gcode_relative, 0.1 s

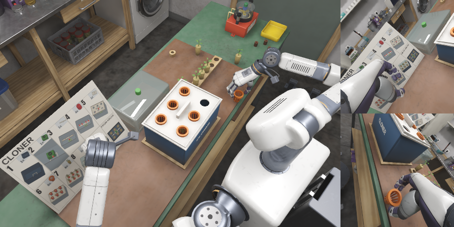R 362 -370 67, 0 0 -100, 58 82 0, 52, tips 15 13 124, 24 80 125, 7 80 125, -10 41 66, -21 39 59. L 469 289 218, -2 1 -100, -97 24 3, 28, tips 15 -25 125, 23 -69 125, 7 -68 125, -10 -40 66, -21 -39 59. Base. Camera 37 406 1022, 41 -40 -82, -71 -71 -1

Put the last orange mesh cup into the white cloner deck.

T1 G91 G1 X0.0 Y0.0 Z0.0 A0.0 B0.0 C0.0 S44.0
T1 M100 (thumb) 0.0 1.4 0.0
T1 M100 (index) 0.0 -2.0 0.0
T1 M100 (middle) 0.0 -2.6 0.0
T2 G91 G1 X0.0 Y0.0 Z0.0 A0.0 B0.0 C0.0 S28.3
